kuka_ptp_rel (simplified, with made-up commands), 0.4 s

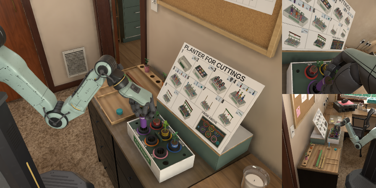R joints 86 22 121 -10 -104 9, 104 -562 925, -1 -5 -100, -19 -98 5, 22, tips 20 35 149, 31 75 150, 8 77 150, -13 52 68. Torso joints 546. Base. Camera -651 -656 1604, 79 10 -60, 11 -99 -2

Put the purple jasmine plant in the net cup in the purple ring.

PTP_REL {A1 -0.27, A2 -0.95, A3 -0.28, A4 -0.13, A5 1.19, A6 0.38}
GRIP(7.0)
SET_thumb({thumb_x 0.0, thumb_y -1.0, thumb_z 0.0})
SET_middle({middle_x 0.4, middle_y 1.4, middle_z -0.1})
